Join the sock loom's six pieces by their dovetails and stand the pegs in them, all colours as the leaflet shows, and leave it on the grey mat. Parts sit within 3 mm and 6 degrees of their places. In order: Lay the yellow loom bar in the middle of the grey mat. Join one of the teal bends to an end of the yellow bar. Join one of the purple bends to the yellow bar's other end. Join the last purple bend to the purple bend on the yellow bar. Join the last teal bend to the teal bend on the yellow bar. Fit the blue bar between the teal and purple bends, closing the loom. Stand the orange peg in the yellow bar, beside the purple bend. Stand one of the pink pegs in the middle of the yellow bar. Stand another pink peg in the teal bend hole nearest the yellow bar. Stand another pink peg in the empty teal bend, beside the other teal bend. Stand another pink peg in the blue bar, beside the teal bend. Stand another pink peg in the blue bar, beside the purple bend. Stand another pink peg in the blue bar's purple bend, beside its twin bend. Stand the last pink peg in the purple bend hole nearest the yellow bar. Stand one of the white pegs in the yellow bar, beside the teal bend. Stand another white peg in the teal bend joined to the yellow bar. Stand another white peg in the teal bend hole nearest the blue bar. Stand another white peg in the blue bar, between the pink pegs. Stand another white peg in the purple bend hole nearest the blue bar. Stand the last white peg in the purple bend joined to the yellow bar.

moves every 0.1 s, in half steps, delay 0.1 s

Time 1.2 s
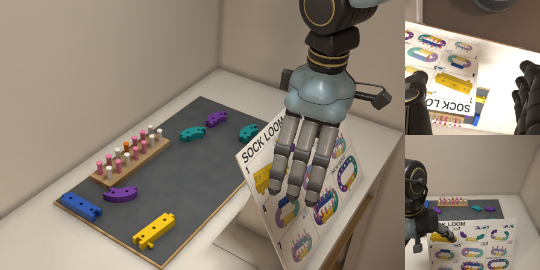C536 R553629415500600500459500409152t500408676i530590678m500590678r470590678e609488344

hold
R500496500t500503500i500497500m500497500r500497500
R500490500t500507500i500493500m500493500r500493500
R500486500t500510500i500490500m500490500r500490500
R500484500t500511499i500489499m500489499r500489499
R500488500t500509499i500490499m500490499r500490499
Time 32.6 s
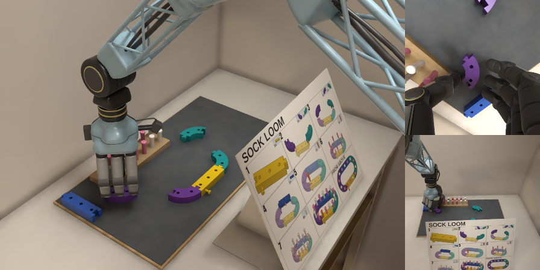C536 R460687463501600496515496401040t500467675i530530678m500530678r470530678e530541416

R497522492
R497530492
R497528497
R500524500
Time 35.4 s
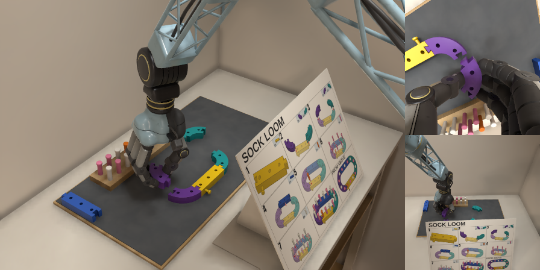C536 R484686471493600497405493469025t500477676i530518677m500524679r470518677e533531410

R514516503500520500500
R506512500500508500500
hold
hold
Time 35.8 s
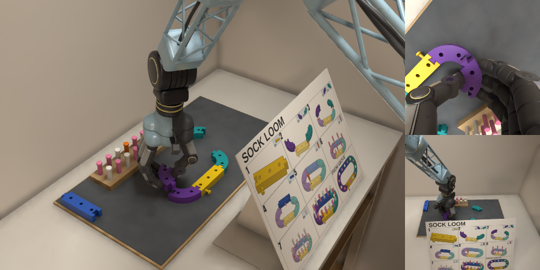C536 R486689472493600498402493484025t500477676i530518677m500524679r470518677e532532409

hold
R499504502499500497500
R500508504499502497500
R499510504499502497500
R501506503
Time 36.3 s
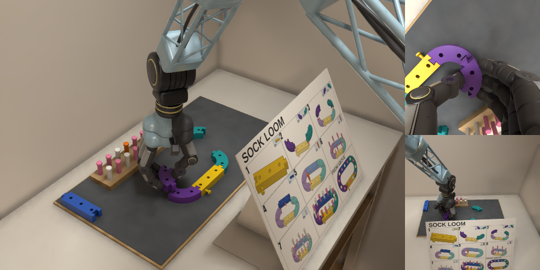C536 R486690472494600498401494484025t500477676i530518677m500524679r470518677e530533410

R500504500
R500504500
hold
R502502501
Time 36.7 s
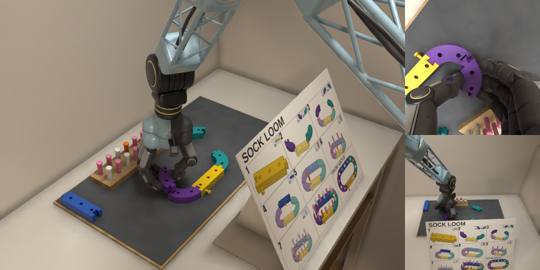C536 R486691473495600498401494484025t500477676i530518677m500524679r470518677e530534410

hold
R503502499
hold
R499500497
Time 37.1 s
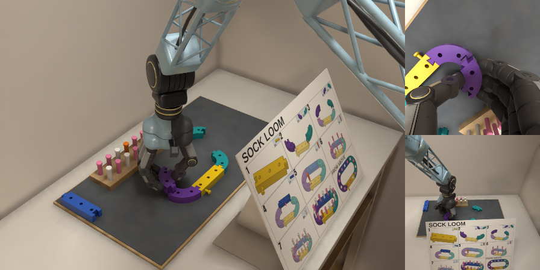C536 R486691473495600498401494484025t500477676i530518677m500524679r470518677e530534410

R498502499
R500504500
hold
hold
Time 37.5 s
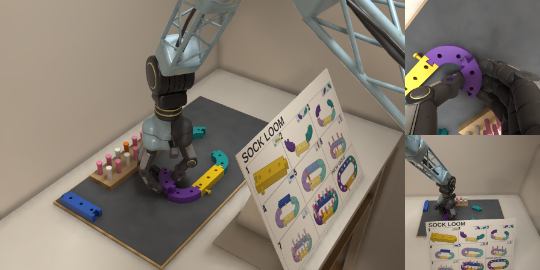C536 R486692472495600498401494484025t500477676i530518677m500524679r470518677e530534410

hold
R500506500498502499500
R500512500
R502516501
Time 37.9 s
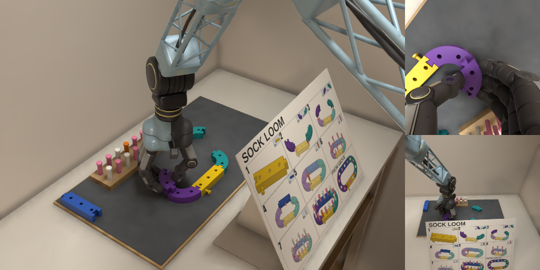C536 R486693472495600497401495485025t500477676i530518677m500524679r470518677e530536411

R500514500t500509497i500497499m500490497r500497499
R500512500t500503499i500499500m500496499r500499500
R500510500t500499500i500501500m500501500r500501500
R500506500
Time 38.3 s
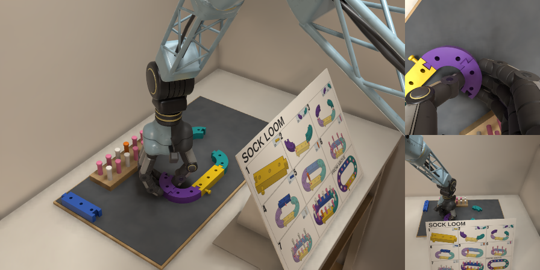C536 R487696472495600497401495485026t500475676i530518677m500525679r470519677e529537412

Rt500499500i500501500m500501500r500501500
Ri500501500m500501500r500501500
Rt500497500i500503500m500503500r500503500
Rt500492500i500509500m500507499r500509500
Rt500490500i500510500m500506499r500510500
R500494500t500489501i500508501m500503500r500508501
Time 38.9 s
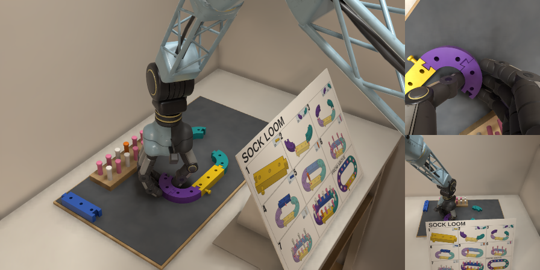C536 R486696472495600497401495485034t500472675i530524677m500530678r470524677e529537412

R502484501t500491501m500499500
R502464505500504500500t500497500
R504448512500510500500t500502500i500501500r500501500
R510448534500524500500
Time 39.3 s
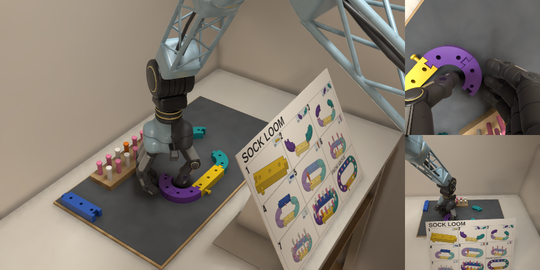C536 R487691473495600497401495487044t500464676i530530678m500531678r470530678e531534410

R519462561500540500500t500503500
R527482590500558500500
R531494607501572498500e489542523
R534500615501578498500e483556528
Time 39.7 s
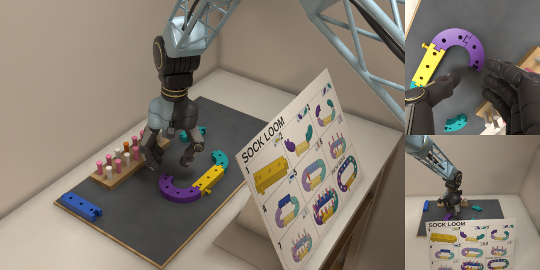C536 R491685487495600499402495519041t500467676i530530678m500531678r470530678e531537413

R533500618503578499500e485562533
R534498621503578499500e491566539
R533500617503578499500e495570541
R528504604503570499500e499570540
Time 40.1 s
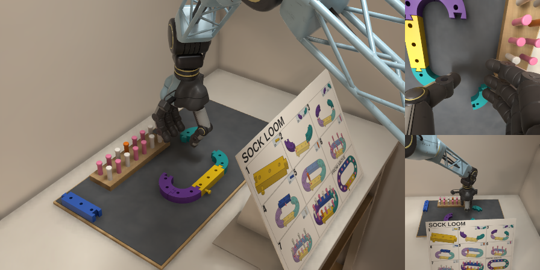C536 R498684511497600502427496568040t500467676i530530678m500531678r470530678e528550421

R524508585503558499500e502566539
R516514556502538501500e502550529
R510516530502520501500
R503512510
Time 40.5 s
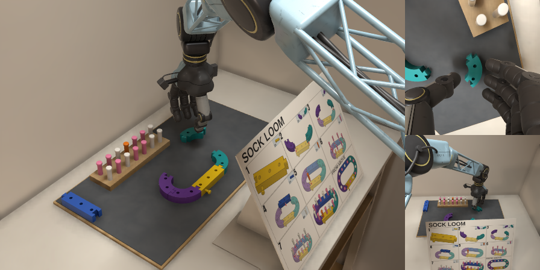C536 R502687526498600503456497590040t500467676i530530678m500531678r470530678e529561427

R501504503
hold
hold
hold
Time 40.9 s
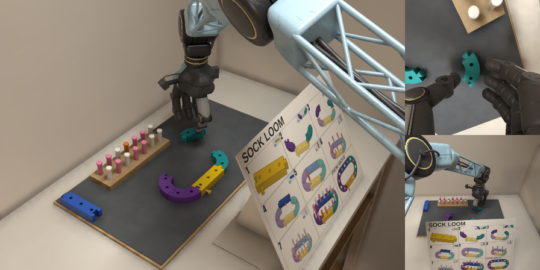C536 R502688527498600504457496590040t500467676i530530678m500531678r470530678e529562427

R497510501
R497520503500502500500
R497530501
R498528499
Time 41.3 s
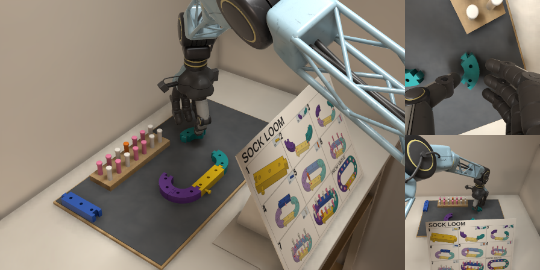C536 R502691528498600503458496591040t500467676i530530678m500531678r470530678e529564428

R501526498
R500520500t500502500i500498500m500498500r500498500
R500514500t500505500i500495500m500494500r500495500
R498506499t500509500i500492500m500491500r500492500
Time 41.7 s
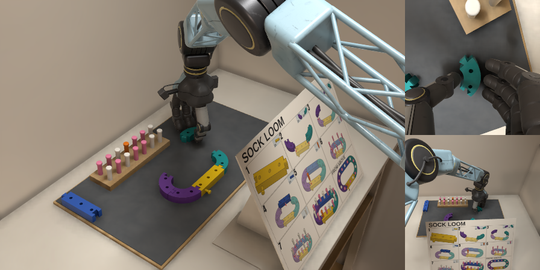C536 R502695528498600503458496591037t500468676i530529678m500529678r470529678e528567429

Rt500511500i500490500m500490500r500490500
Rt500504499i500498499m500498499r500498499
R500500500t500507497i500497499m500496498r500497499
Rt500512495i500496498m500493497r500497498
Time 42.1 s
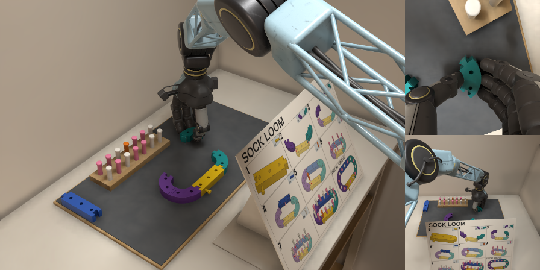C536 R502696527498600504458496591027t500475676i530522677m500525678r470522677e528567429

Rt500512495m500491497r500495498
R500498500t500511496i500495499m500489497r500495499
R500492500i500496499m500488497
R500482496t500510497
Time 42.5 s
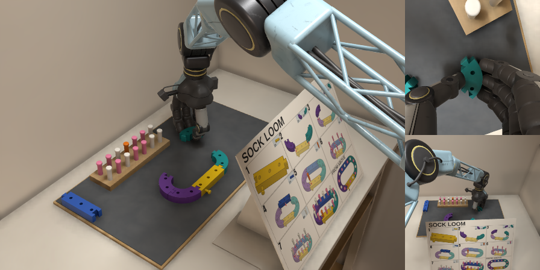C536 R502696528498600504458496591025t500477674i530519677m500525678r470519677e528567429

R500468478500506500500m500487497
R500462457502512501500t500511497i500496499r500497499
R501472427502520501500
R502486404502528501500
